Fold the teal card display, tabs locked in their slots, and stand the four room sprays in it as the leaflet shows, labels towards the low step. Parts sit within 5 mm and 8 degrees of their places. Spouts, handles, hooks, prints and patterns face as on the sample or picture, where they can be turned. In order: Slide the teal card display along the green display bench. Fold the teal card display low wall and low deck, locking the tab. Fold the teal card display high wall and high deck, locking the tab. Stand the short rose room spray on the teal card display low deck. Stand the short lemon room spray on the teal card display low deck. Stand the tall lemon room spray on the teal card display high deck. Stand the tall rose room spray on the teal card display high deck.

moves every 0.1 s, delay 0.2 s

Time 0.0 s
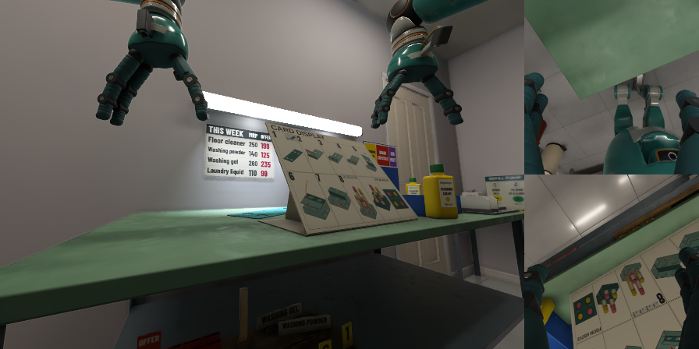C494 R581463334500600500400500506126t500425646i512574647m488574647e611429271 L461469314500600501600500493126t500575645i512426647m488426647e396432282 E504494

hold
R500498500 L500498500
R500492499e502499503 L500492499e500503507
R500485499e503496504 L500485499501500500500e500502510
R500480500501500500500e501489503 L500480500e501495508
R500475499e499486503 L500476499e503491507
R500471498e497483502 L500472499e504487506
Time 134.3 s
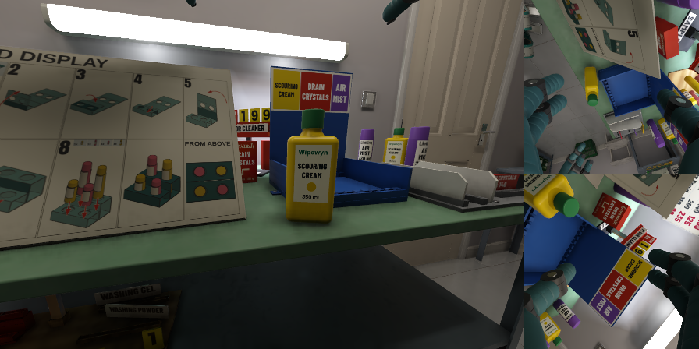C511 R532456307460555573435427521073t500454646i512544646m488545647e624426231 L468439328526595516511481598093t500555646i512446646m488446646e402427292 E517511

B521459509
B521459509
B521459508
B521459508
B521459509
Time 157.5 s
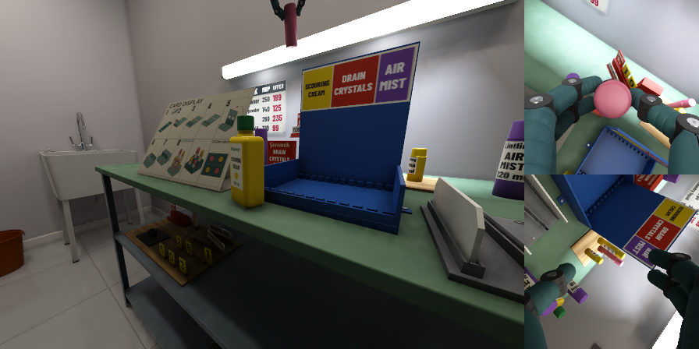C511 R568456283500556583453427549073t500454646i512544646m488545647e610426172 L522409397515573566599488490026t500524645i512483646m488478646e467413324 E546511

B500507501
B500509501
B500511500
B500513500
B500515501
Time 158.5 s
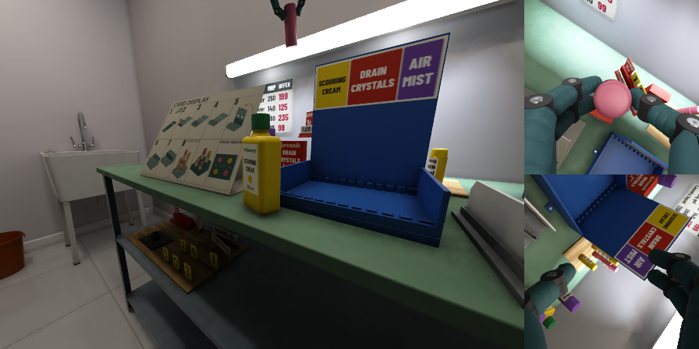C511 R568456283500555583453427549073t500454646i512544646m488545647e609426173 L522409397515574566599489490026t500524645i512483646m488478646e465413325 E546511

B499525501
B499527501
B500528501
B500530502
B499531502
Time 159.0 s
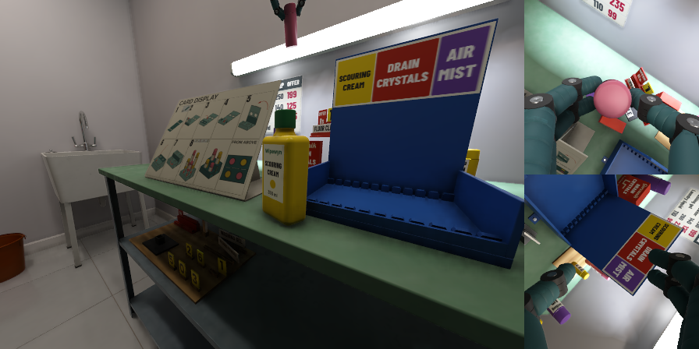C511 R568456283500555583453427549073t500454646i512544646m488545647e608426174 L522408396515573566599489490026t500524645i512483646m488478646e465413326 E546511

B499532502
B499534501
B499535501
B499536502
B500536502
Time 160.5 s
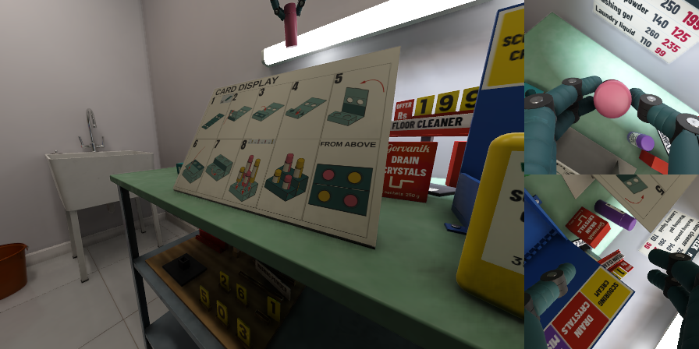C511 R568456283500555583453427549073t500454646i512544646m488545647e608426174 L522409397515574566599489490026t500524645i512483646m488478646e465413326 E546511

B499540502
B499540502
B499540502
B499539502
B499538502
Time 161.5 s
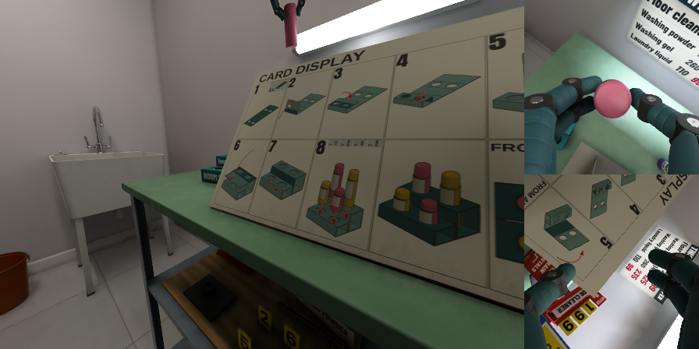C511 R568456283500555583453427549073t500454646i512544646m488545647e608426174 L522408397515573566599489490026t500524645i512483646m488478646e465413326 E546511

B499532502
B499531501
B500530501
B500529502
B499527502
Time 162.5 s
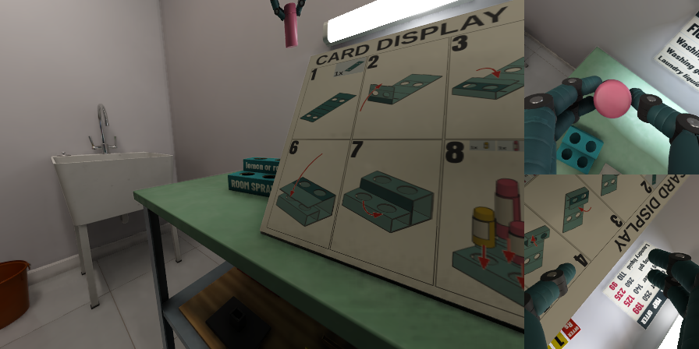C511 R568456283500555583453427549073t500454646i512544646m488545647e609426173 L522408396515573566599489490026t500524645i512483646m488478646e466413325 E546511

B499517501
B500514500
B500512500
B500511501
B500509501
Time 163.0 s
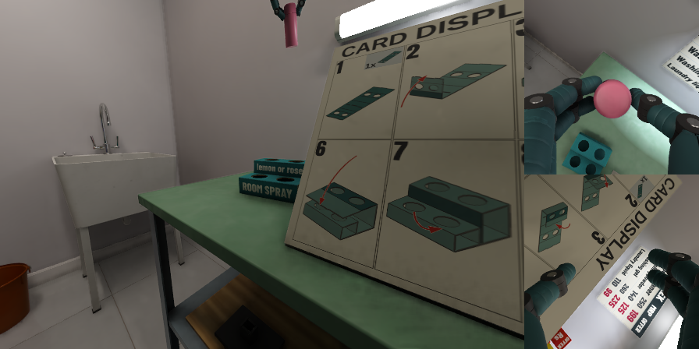C511 R568456283500555583453427549073t500454646i512544646m488545647e609426173 L522409397515573566599488490026t500524645i512483646m488478646e466413325 E546511

B500507500
B500505500
B500503500
hold
hold
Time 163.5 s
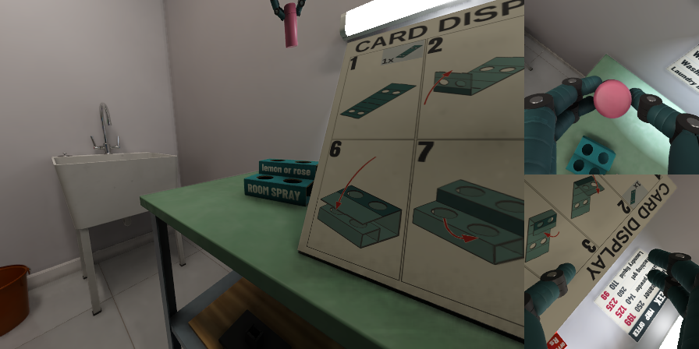C511 R568456283500555583453427549073t500454646i512544646m488545647e609426173 L522409397515574566599489490026t500524645i512483646m488478646e466413324 E546511

hold
E496490
E486470
E479454
E479454
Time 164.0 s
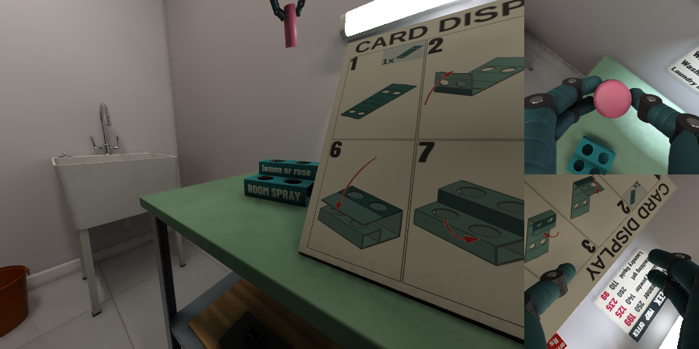C510 R567457284499555583453427549073t500454646i512544646m488545647e610426173 L521409397515573566599489491026t500524645i512483646m488478646e466414324 E545510

hold
hold
hold
hold
hold
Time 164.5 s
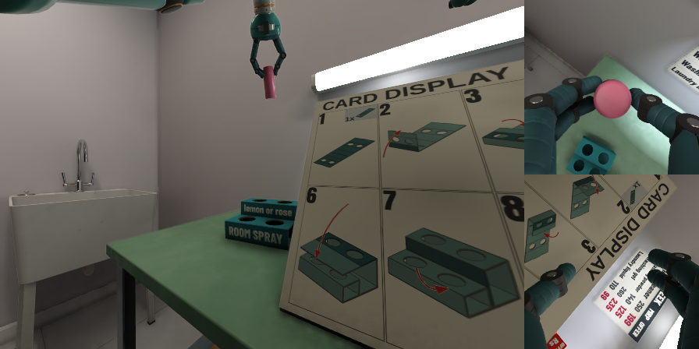C500 R562461289493555583449427545073t500454646i512544646m488545647e614431183 L507413398509573567599489499026t500524645i512483646m488478646e458418322 E541500

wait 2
L499500491500498500500
L499501483499494500500
L500503481499489500500
L501507483498484501500
L501510485497481501500
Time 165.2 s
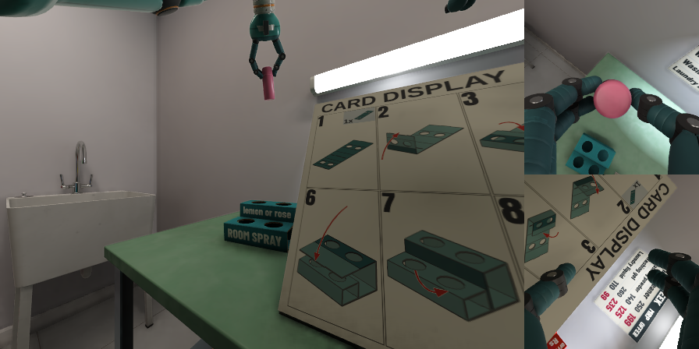C500 R562461290493555583449427545073t500454646i512544646m488545647e614431183 L506414394505574567599488505026t500524645i512483646m488478646e456418321 E540500

L502511487497481501500t500481493i500515494m500516494
L501513488498481500500t500485495i500511496m500512496
L501514487498481500500
L501516486497481500500
L502517486497482500500
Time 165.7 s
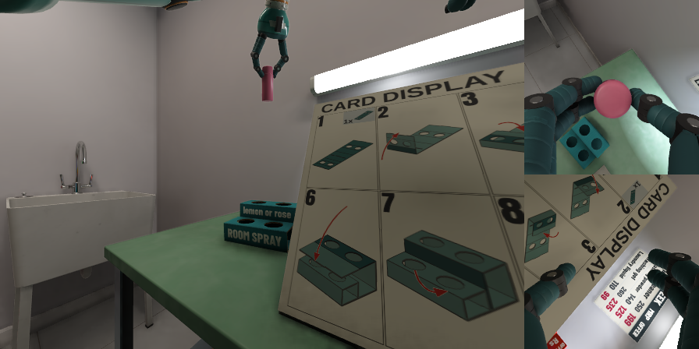C500 R562461290493555583449427545073t500454646i512544646m488545647e614431183 L506420386482577562591490539026t500524645i512483646m488478646e463417320 E540500

L502519487498482500500e510497495
L501520487498481499500e509492490
L500520486498481499500t500484495i500512496m500513496e510492490
L501522486497481499500t500481493i500514495m500515495e511495491
L502523486497481499500t500479492i500516494m500517494e511497492
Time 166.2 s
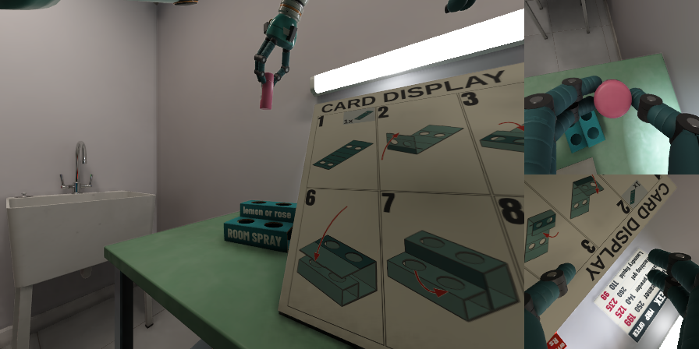C500 R562461290493556583449427545073t500454646i512544646m488545647e614431183 L507430378463579548572491569026t500524645i512483646m488478646e469415317 E540500

L501524486498482499500t500478492i500517494e510497494
L501525486498482498500e509498496
L501525486498481498500e509501498
L501526487498481498500e508503500
L501527487498481498500t500481493i500515495m500516495e507504502
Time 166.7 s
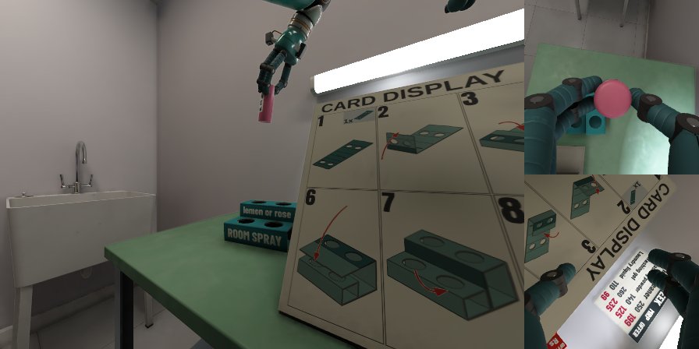C500 R562461290493555583449427545073t500454646i512544646m488545647e614431183 L507443370451582530543493590026t500524645i512483646m488478646e475414314 E540500

L501526488498482498500t500484495i500512496m500513496e505504503
L501527487499482498500t500485495m500512496
L501527487499481498500t500483494i500513495m500514495
L501527488499481498500t500485495i500512496m500512496
L501526489499481498500
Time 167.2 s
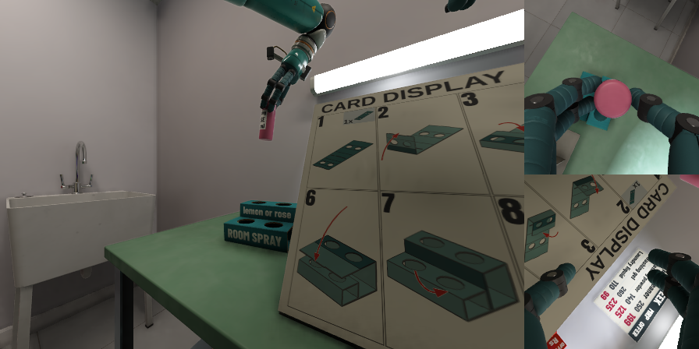C500 R562461290493555583449427545073t500454646i512544646m488545647e614431183 L508459363447584509509495599026t500524645i512483647m488478646e476417316 E540500

L500526489499481498500e492512513
L500526489499481497500e489514516
L500526490500482497500e488514515
L500525490500482498500e488514513
L500524490500481498500
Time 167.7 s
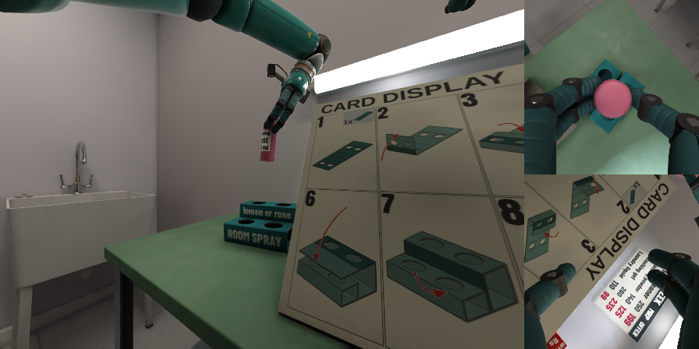C500 R562461290493556583449427545073t500454646i512544646m488545647e614431183 L508473356451586489473497596026t500524645i512483646m488478646e472423323 E540500

L500523491500481497500
L501523491500481497500e487509509
L500522492500481498500t500482493i500513495m500514495e485511510
L500521493501482498500t500485495i500512496m500512496e485509508
L500519493501482498500e484509507
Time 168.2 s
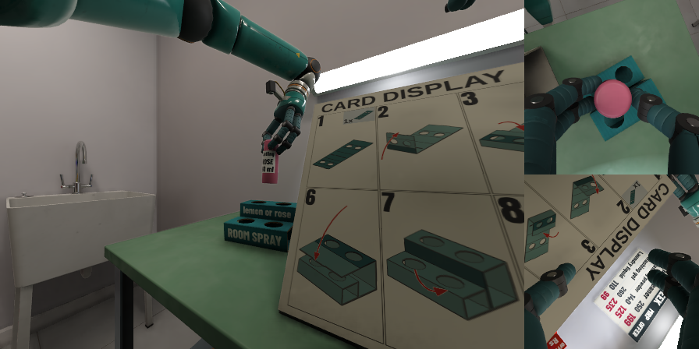C500 R562461290493555583449427545073t500454646i512544646m488545647e614431183 L508486350461588474441499581026t500524645i512483646m488478646e466429329 E540500

L500518493501481498500e482511508
L499517494501481497500
L499517495501483498500
L500519495501488499500
L500519495500494499500
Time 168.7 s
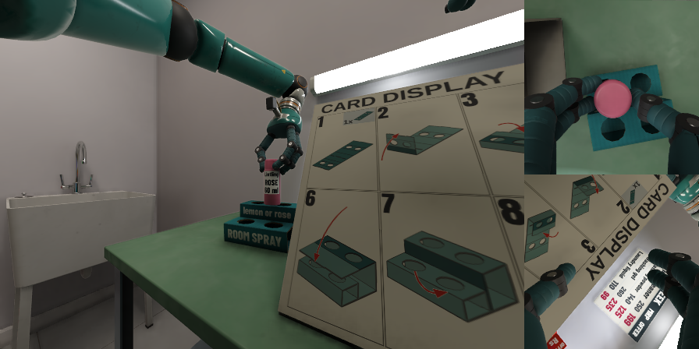C500 R562461290493555583449427545073t500454646i512544646m488545647e614431183 L508497347476590464417500556026t500524645i512483646m488478646e457433332 E540500

L500512497
hold
hold
hold
L500500500500507500500
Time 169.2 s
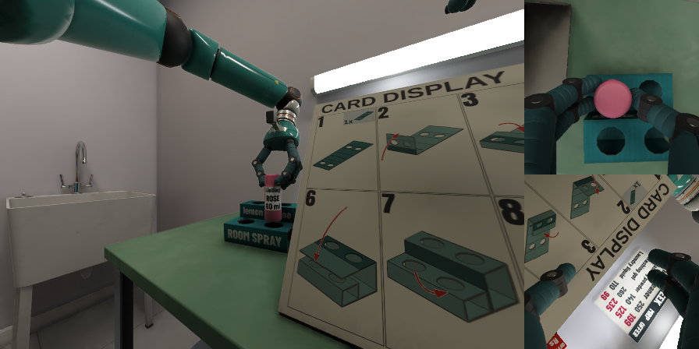C500 R562461290493555583449427545073t500454646i512544646m488545647e614431183 L509503345480591463413501549026t500524645i512483646m488478646e455435333 E540500

L501500500500514500500
L501500500500517500500
L501499500500518500500
L500499500500517500500
L500500499500514500500
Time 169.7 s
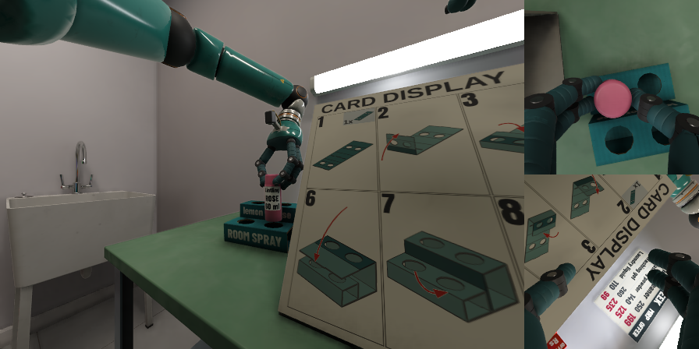C500 R562461290493555583449427545073t500454646i512544646m488545647e614431183 L509503345472591468427501568026t500524645i512483646m488478646e458435333 E540500

L500500499500508500500
hold
hold
L501500500
L501502500501501500500
L501505500501502501500
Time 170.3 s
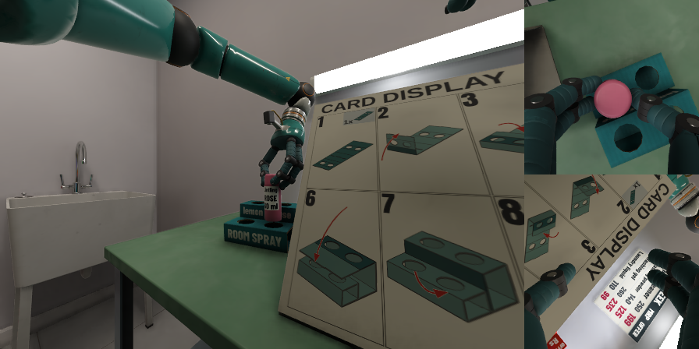C500 R562461290493555583449427545073t500454646i512544646m488545647e614431183 L509503345468591472436501577026t500524645i512483646m488478646e460435333 E540500

L501506500
L501505500500501501500
L501505500
L501505500500501500500
L500505500
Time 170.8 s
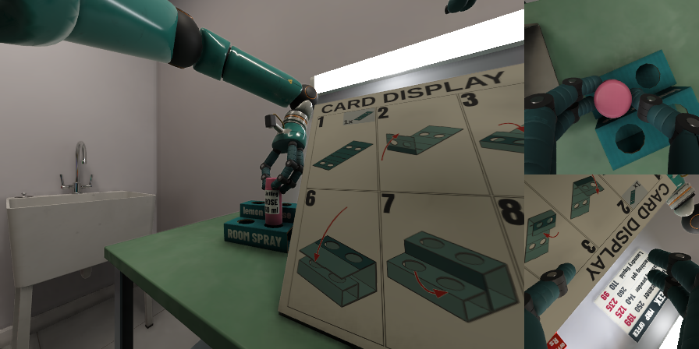C500 R562461290493555583449427545073t500454646i512544646m488545647e614431183 L509506345466590474438499579026t500524645i512483646m488478646e462436333 E540500

L500504500
hold
hold
L500500500
hold
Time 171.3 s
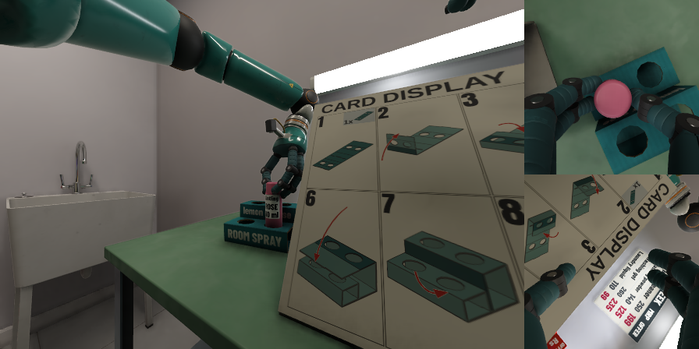C500 R562461290493555583449427545073t500454646i512544646m488545647e614431183 L509508345466590474439499579026t500524645i512483646m488478646e462436333 E540500

L500503500
L500509501
L500515501
L501518501
L501516501
L500510501
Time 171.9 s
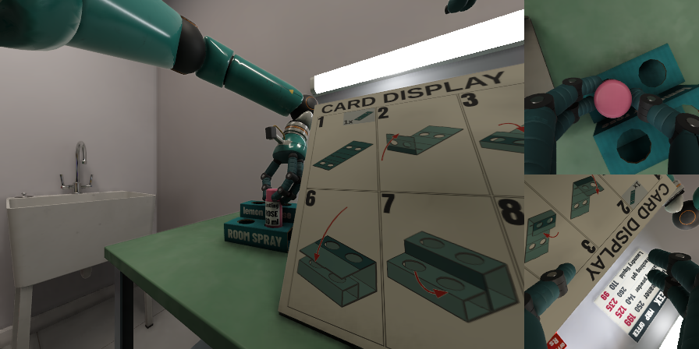C500 R562461290493555583449427545073t500454646i512544646m488545647e614431183 L510514345466590474439499579026t500524645i512483646m488478646e463439334 E540500

L500505500
hold
Lt500492498i500506498m500506499
Lt500500501i500501500m500501500
Lt500501500i500498500m500499500
Lt500502500i500497500m500497500
Lt500503499i500496500m500496500
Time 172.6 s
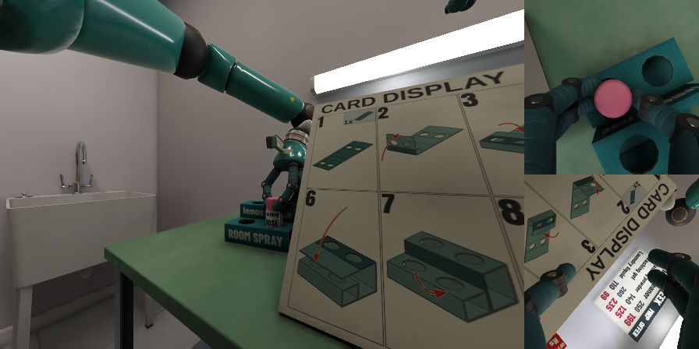C500 R562461290493555583449427545073t500454646i512544646m488545647e614431183 L510516346466590474439499579029t500526646i512482647m488477646e463440335 E540500

Lt500508500i500488500m500491500
Lt500514500i500482500m500487500
Lt500510500
hold
hold
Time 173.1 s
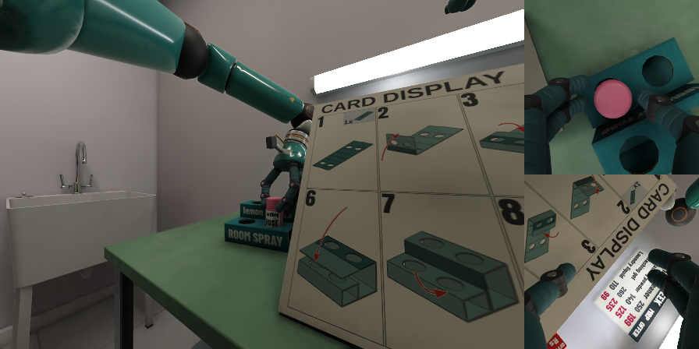C500 R562461290493555583449427545073t500454646i512544646m488545647e614431183 L510517346466590474439499579056t500538646i512465647m488465646e463440335 E540500

Li500499500
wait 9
L499491500
L498480500
L497466499499500499500
L495455497498500497500
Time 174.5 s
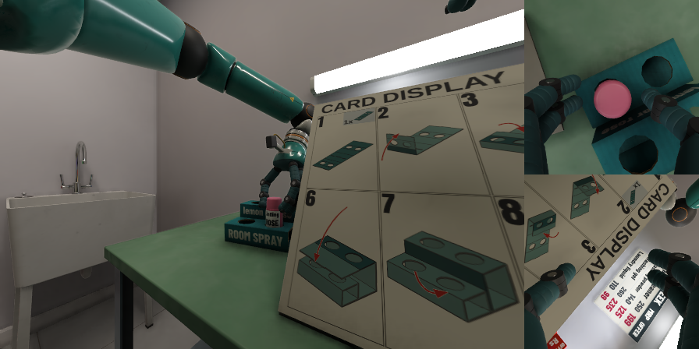C500 R562461290493556583449427545073t500454646i512544646m488545647e614431183 L509514346466590474439499579060t500539645i512462647m488463646e462438334 E540500

L493448495496499493500
L491447491493499490500
L488449487491499487500
L486451483490499486500e464493492
L485458479490499485500e462496491
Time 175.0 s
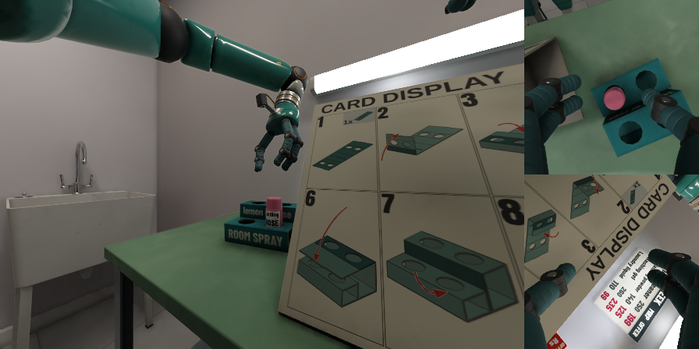C500 R562461290493555583449427545073t500454646i512544646m488545647e614431183 L506488342478592467439513578060t500539645i512462647m488463646e448432331 E540500

L485464475490498484500e460503492
L485471473490498484500e460513495
L485477472490499484500e461521497
L485483473490499484500e462523496
L486488474489499484500e464523494
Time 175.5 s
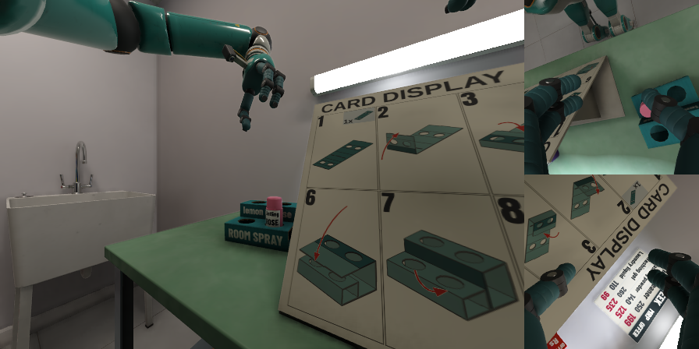C500 R562461290493555583449427545073t500454646i512544646m488545647e614431183 L499467329506587451446544571060t500539645i512462647m488463646e427435327 E540500

L488492476489498484500e466522491
L490496478490498484500
L493498481492499486500
L496499484494499489500
L498500491496500494500
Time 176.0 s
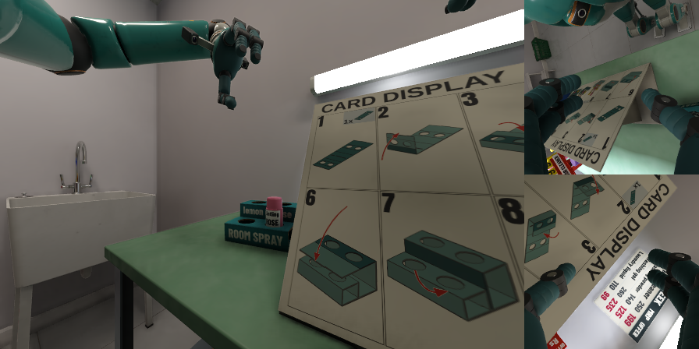C500 R562461290493556583449427545073t500454646i512544646m488545647e614431183 L492462315532571437462571559060t500539645i512462647m488463646e409447322 E540500

hold
hold
L501500500500500500500
L500500500
hold
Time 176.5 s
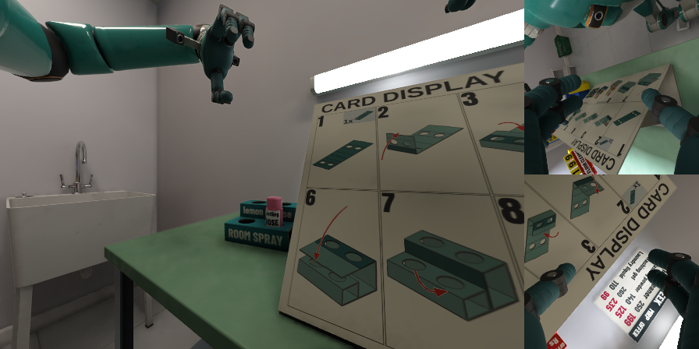C500 R562461290493555583449427545073t500454646i512544646m488545647e614431183 L492462312537565434467576556060t500539645i512462647m488463646e406449320 E540500

B500499500
B500497499
B500494498
B500491498
B501489497
B501487496
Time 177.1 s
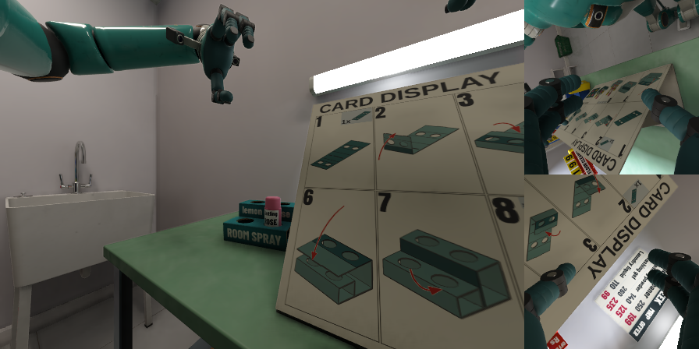C500 R562461290493556583449427545073t500454646i512544646m488545647e614431183 L492462312537565434467576556060t500539645i512462647m488463646e406449320 E540500

B501485496
B500483496
B500480495
B501478494
B501476493
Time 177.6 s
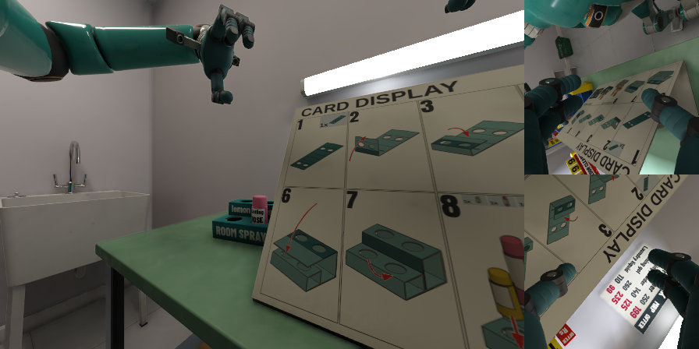C500 R562461290493556583449427545073t500454646i512544646m488545647e615431182 L492462312537565434467576556060t500539645i512462647m488463646e407449320 E540500

B501474493
B501473492
B501471492
B501469492
B501468491
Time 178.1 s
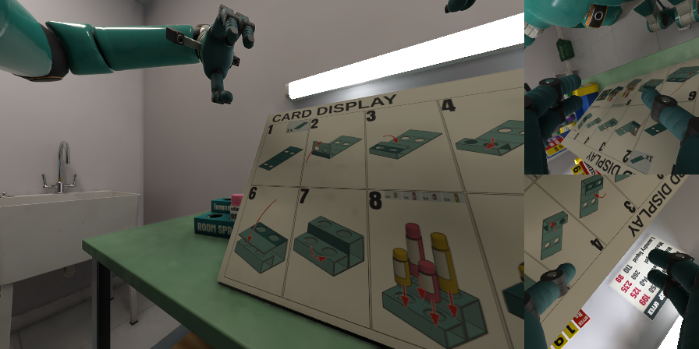C500 R562461290493555583449427545073t500454646i512544646m488545647e615431182 L492462312537565434467576556060t500539645i512462647m488463646e408449320 E540500

B501467491
B501465491
B501464490
B501463490
B501462490
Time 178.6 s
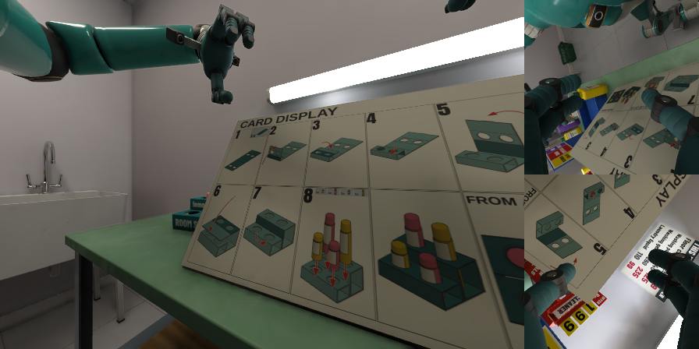C500 R562461290493556583449427545073t500454646i512544646m488545647e615431181 L492462312537565434467576556060t500539645i512462647m488463646e408449319 E540500

B501461489
B501461489
B502460489
B502460489
B501460489
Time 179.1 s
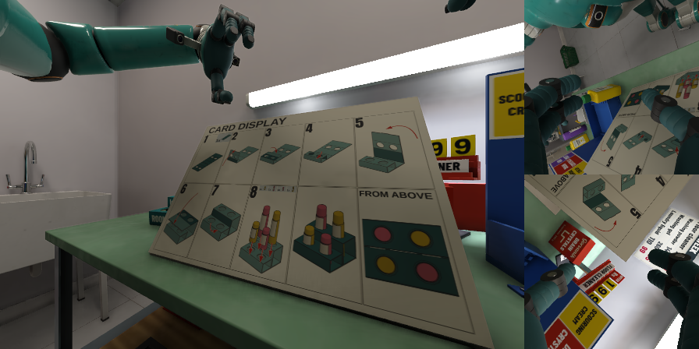C500 R562461290493555583449427545073t500454646i512544646m488545647e615431181 L492462312537565434467576556060t500539645i512462647m488463646e408449320 E540500

B501460489
B501460489
B501461490
B501461490
B501462490
